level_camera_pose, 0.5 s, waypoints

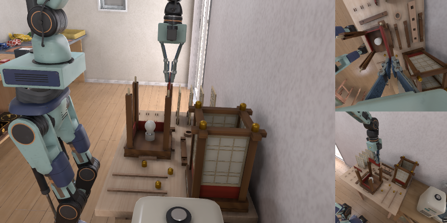R 20 279 923, -1 99 -13, 100 0 -5, 5. Base. Camera 601, 2 41 91, 100 -4 0
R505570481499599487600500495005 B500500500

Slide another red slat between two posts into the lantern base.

R505611481497599488600502495000
